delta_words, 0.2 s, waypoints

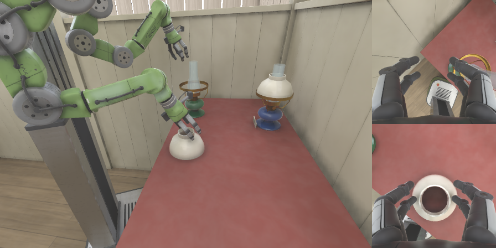R -5 385 640, 43 88 23, 47 0 -88, 78, tips 19 -47 147, 18 47 146, -18 47 147, -18 -47 147. L -38 180 1121, 34 92 21, 56 -2 -83, 59, tips 19 38 146, 18 -38 146, -18 -37 146, -18 38 146. Base. Camera 1277, -2 49 87, 100 5 0

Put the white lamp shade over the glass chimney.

R right 0 open 1t500500500i500500500m500500500r500499500 L left 35 down 29 away 42 ccw 7 tipleft 1 open 1t500500500i500500500m500500500r500500500 B500500501
